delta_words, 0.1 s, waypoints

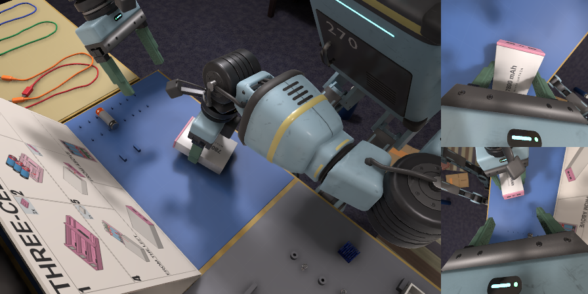R -127 428 490, 42 88 -21, -44 0 -90, 88. L -12 562 434, -22 97 11, 43 0 90, 74. Camera 595, 3 80 60, 100 -4 0

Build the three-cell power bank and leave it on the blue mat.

R left 3 away 1 tipaway 0 L left 5 down 10 away 3 tipnear 5 tipright 9 close 7
